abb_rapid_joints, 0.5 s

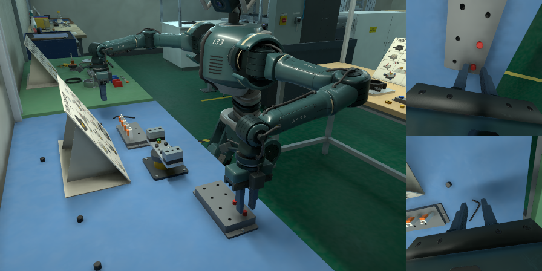R joints 87 62 -90 92 -91 87 -150, 481 -359 107, 0 1 -100, 1 -100 -1, 30. L joints 94 106 -107 108 85 -77 -86, 279 537 56, 1 -1 -100, -100 -3 -1, 26. Torso joints 424. Base. Camera 660 1094 556, -38 -82 -42, -91 42 1
T_ROB_R: MoveAbsJ [86.5,62.3,-89.5,92.5,-91.4,87.0,-150.5], vmax, fine, tool0;
T_ROB_R: g_MoveTo 29.9;
T_ROB_L: MoveAbsJ [93.6,105.8,-106.6,107.9,85.3,-77.4,-85.6], vmax, fine, tool0;
T_ROB_L: g_MoveTo 25.8;
Set_torso [423.6];
Set_base [0.0,0.0,0.0];

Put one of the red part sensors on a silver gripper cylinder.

T_ROB_L: MoveAbsJ [92.6,104.7,-108.1,106.8,85.1,-74.9,-85.5], vmax, fine, tool0;
T_ROB_L: g_MoveTo 0.0;
Set_base [-0.1,0.1,0.0];
